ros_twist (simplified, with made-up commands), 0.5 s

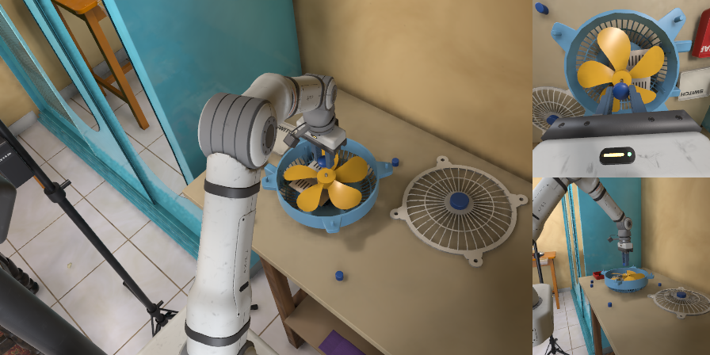R 581 209 152, 0 0 -100, 1 100 0, 27. Camera 20 -334 1095, 36 51 -78, 68 -72 -16

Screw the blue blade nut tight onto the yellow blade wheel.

twist: {linear: {x: 0.003, y: 0.002, z: -0.013}, angular: {x: 0.00, y: 0.00, z: 0.00}}
gripper: {position: 0.000}
